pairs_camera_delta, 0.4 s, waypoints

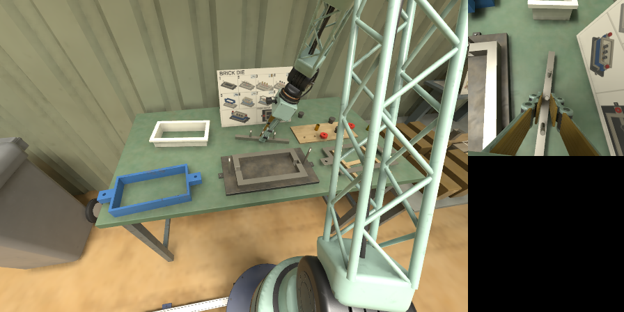R 156 -105 924, -32 60 73, 13 -73 67, 20. Base. Head -11 48. Camera 648, 0 -67 -74

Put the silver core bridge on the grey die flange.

position x=+0 y=-14 z=-23 rotation rx=+0.0 ry=-1.1 rz=-1.2 grip=-11 | base forward=+0 left=+0 turn_left=+0.0
